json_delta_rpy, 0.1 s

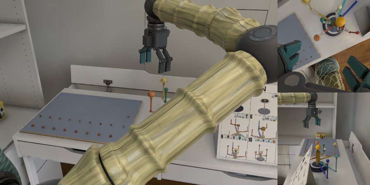R 715 -383 312, -1 1 -100, -77 -64 0, 112. Camera -195 -419 669, 88 10 -46, 11 -99 0

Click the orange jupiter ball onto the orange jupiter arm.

{"done": true}
